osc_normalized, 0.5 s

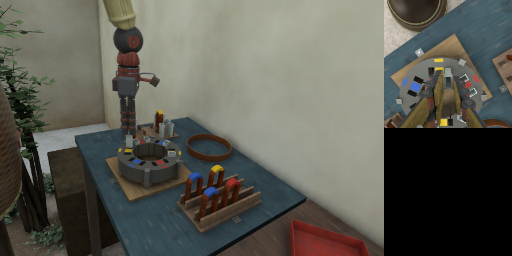R 501 1 157, 0 0 -100, 50 86 0, 15. Base. Camera 245 -685 509, 55 72 -42, 82 -56 10

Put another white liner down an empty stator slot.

[-0.003, 0.001, -0.034, 0.000, 0.000, 0.000, 0.85, 0.000, 0.000, 0.000]
